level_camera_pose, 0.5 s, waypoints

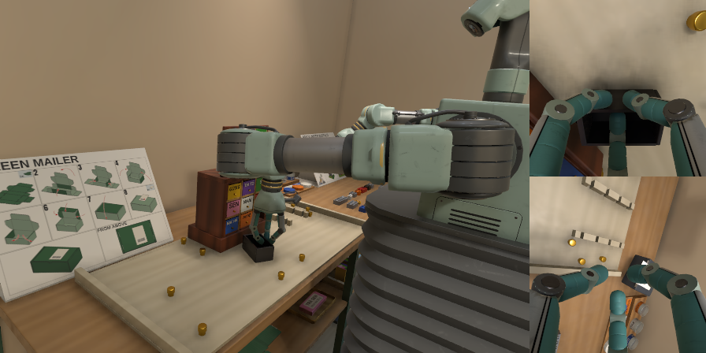R 253 219 1208, -63 77 7, -52 -49 70, 24, tips 0 -20 146, 17 10 147, -17 10 146. L 41 403 877, 0 100 0, 83 0 -55, 15, tips 0 15 147, 13 -8 147, -13 -8 147. Base. Camera 456, 2 24 97, 100 -9 0
R563555552437577507448451570024t500500500i500500500m500500500 L510601469500600500583500445015t500500500i500500500m500500500 B500500500

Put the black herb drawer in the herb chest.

R563555552437577508447451569024m500500501 L510602469500600500583500444000t500492499i493504499m506504499 B500499500
